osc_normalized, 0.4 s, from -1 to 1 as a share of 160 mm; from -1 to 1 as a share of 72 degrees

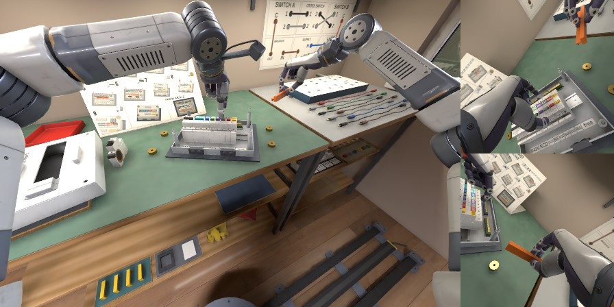R 692 -224 143, 18 16 -97, 71 66 24, 6, tips 15 37 123, 24 57 126, 7 59 125, -10 43 56, -22 42 51. L 594 3 121, 1 -1 -100, -99 12 -1, 37, tips 15 -11 125, 16 -83 126, 6 -44 74, -10 -40 66, -21 -39 58. Base. Head -2 41. Camera 134 -3 336, 75 -3 -66, -4 -100 0

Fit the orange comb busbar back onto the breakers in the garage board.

[-0.130, 0.229, 0.000, 0.011, -0.014, -0.088, 1.00, 0.000, 0.000, 0.000, 0.000, 0.000, 0.000, 0.000, 0.000, 0.000, 0.000, 0.000, 0.000, 0.000, 0.000, 0.000, -0.121, 0.317, 0.067, 0.002, -0.001, -0.090, 0.24, 0.000, 0.000, 0.000, -0.006, 0.006, 0.000, 0.000, 0.000, 0.000, 0.000, 0.000, 0.000, 0.000, 0.000, 0.000, 0.000, 0.000, 0.000, 0.000, 0.000]
